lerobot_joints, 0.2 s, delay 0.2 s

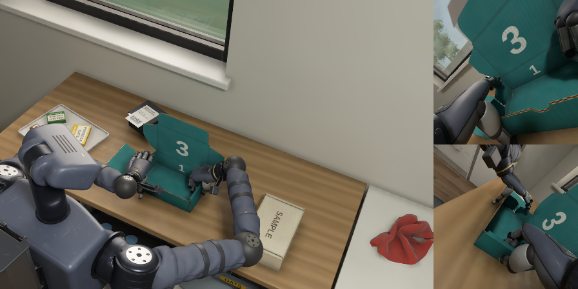R joints 70 34 -73 76 107 -68 -62, 568 -96 819, 2 6 -100, -8 99 6, 4, tips 15 34 124, 23 53 123, 5 54 123, -10 45 57, -22 41 51. L joints 60 27 -87 117 1 -109 99, 523 97 815, 37 15 -92, -85 -34 -40, 96, tips 15 31 111, 21 -122 113, 4 -123 114, -12 -124 111, -29 -119 90. Torso joints 602. Base. Camera -409 -649 2160, 64 33 -70, 52 -85 8
{"right_j1.pos": 69.6, "right_j2.pos": 34.0, "right_j3.pos": -73.2, "right_j4.pos": 76.1, "right_j5.pos": 106.8, "right_j6.pos": -67.7, "right_j7.pos": -62.3, "right_grip.pos": 4, "right_thumb_x.pos": 14.9, "right_thumb_y.pos": 34.1, "right_thumb_z.pos": 124.2, "right_index_x.pos": 22.8, "right_index_y.pos": 53.1, "right_index_z.pos": 123.3, "right_middle_x.pos": 5.2, "right_middle_y.pos": 53.6, "right_middle_z.pos": 122.6, "right_ring_x.pos": -10.4, "right_ring_y.pos": 44.8, "right_ring_z.pos": 56.8, "right_little_x.pos": -22.3, "right_little_y.pos": 41.5, "right_little_z.pos": 50.6, "left_j1.pos": 59.7, "left_j2.pos": 26.9, "left_j3.pos": -87.4, "left_j4.pos": 116.6, "left_j5.pos": 1.3, "left_j6.pos": -108.5, "left_j7.pos": 98.7, "left_grip.pos": 100, "left_thumb_x.pos": 14.8, "left_thumb_y.pos": 31.0, "left_thumb_z.pos": 111.0, "left_index_x.pos": 20.9, "left_index_y.pos": -122.3, "left_index_z.pos": 113.3, "left_middle_x.pos": 4.1, "left_middle_y.pos": -122.6, "left_middle_z.pos": 114.5, "left_ring_x.pos": -12.5, "left_ring_y.pos": -123.7, "left_ring_z.pos": 110.6, "left_little_x.pos": -28.7, "left_little_y.pos": -119.0, "left_little_z.pos": 90.4, "t1.pos": 602.1, "forward.pos": 0.0, "left.pos": 0.0, "turn_left.pos": 0.0}

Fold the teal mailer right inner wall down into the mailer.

{"right_j1.pos": 72.9, "right_j2.pos": 30.8, "right_j3.pos": -79.7, "right_j4.pos": 74.0, "right_j5.pos": 102.1, "right_j6.pos": -68.4, "right_j7.pos": -57.2, "right_grip.pos": 0, "right_thumb_x.pos": 17.6, "right_thumb_y.pos": 57.6, "right_thumb_z.pos": 114.6, "right_index_x.pos": 21.8, "right_index_y.pos": 50.3, "right_index_z.pos": 121.0, "right_middle_x.pos": 5.8, "right_middle_y.pos": 50.4, "right_middle_z.pos": 120.9, "right_ring_x.pos": -10.3, "right_ring_y.pos": 43.5, "right_ring_z.pos": 55.3, "right_little_x.pos": -22.0, "right_little_y.pos": 41.5, "right_little_z.pos": 50.4, "left_j1.pos": 59.4, "left_j2.pos": 27.0, "left_j3.pos": -86.7, "left_j4.pos": 115.5, "left_j5.pos": 3.2, "left_j6.pos": -107.2, "left_j7.pos": 98.4, "left_grip.pos": 100, "left_thumb_x.pos": 14.8, "left_thumb_y.pos": 29.5, "left_thumb_z.pos": 112.8, "left_index_x.pos": 20.8, "left_index_y.pos": -122.3, "left_index_z.pos": 113.3, "left_middle_x.pos": 3.8, "left_middle_y.pos": -109.5, "left_middle_z.pos": 118.7, "left_ring_x.pos": -11.7, "left_ring_y.pos": -123.9, "left_ring_z.pos": 110.3, "left_little_x.pos": -28.2, "left_little_y.pos": -118.5, "left_little_z.pos": 91.0, "t1.pos": 600.3, "forward.pos": 0.0, "left.pos": 0.0, "turn_left.pos": 0.0}
